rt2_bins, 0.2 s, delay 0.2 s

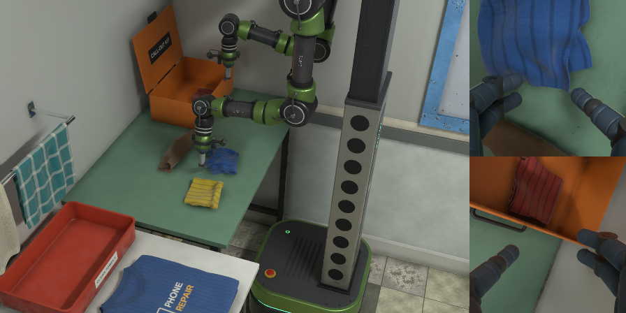R 493 -212 191, 32 -44 -84, 44 -72 54, 60, tips 0 -39 145, 12 38 147, -12 38 147. L 404 191 48, 3 -34 -94, -8 94 -35, 50, tips 0 33 145, 12 -34 146, -12 -34 146. Base. Camera -290 1824 1401, 27 -75 -60, -94 -34 1

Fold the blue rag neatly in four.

0 114 129 127 128 132 154 135 128 128 128 128 128 128 128 128 128 128 127 124 125 128 127 176 128 126 128 128 129 128 128 130 128 128 128 128
